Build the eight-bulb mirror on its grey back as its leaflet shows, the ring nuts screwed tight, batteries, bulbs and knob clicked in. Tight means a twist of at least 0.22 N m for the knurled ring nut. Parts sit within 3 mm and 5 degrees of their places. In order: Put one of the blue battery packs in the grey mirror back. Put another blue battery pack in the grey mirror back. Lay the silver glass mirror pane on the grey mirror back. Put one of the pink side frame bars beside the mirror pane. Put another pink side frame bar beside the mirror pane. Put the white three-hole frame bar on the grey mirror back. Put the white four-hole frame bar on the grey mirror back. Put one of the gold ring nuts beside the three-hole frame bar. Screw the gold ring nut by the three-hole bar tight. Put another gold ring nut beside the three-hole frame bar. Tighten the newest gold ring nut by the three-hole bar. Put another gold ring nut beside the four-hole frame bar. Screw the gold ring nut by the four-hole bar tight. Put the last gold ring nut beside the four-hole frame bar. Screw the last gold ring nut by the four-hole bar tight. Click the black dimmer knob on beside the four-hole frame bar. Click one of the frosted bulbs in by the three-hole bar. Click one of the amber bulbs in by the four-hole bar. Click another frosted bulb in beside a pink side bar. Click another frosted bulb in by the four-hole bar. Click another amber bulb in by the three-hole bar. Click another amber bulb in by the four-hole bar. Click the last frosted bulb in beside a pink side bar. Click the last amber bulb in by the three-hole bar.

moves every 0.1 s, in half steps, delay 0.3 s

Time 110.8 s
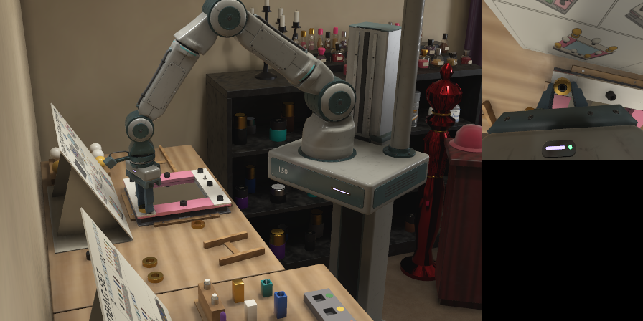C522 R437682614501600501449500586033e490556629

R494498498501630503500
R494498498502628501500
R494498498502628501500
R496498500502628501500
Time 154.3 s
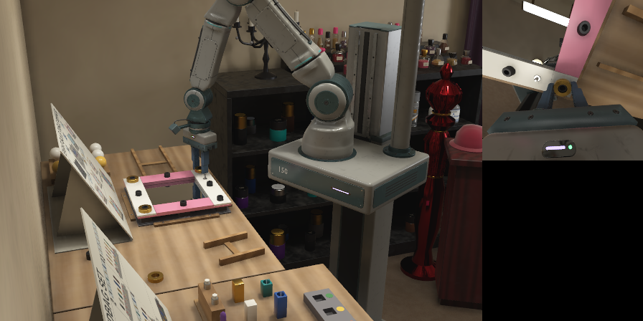C522 R469682681500600500442500581033e501542670

R499502502500632500500
R499502502502632501500
R499502502502630501500
R499502502502630501500
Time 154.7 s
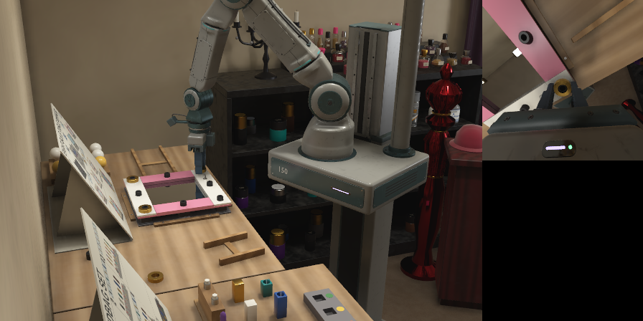C522 R469682681500600500528500596033e499543662

R499502502502630501500e481518440
R499500502502632501500
R499500502502632501500
R499500502502630501500
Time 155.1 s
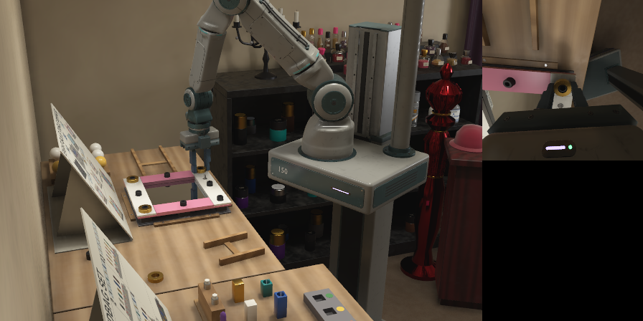C522 R469682681500600500592500538033e496545653

R499500502502628501500
R499500502502630501500
R499500502502630501500
R499500502502612501500
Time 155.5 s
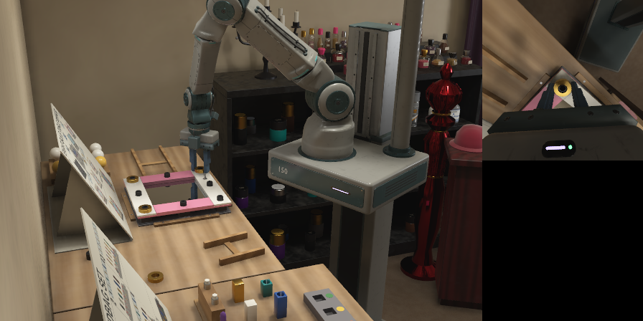C522 R469682681501600500587499451033e492549642

R499500502502530501500
R499500502500438500512
R499500502500382500500
R500500500500370500500
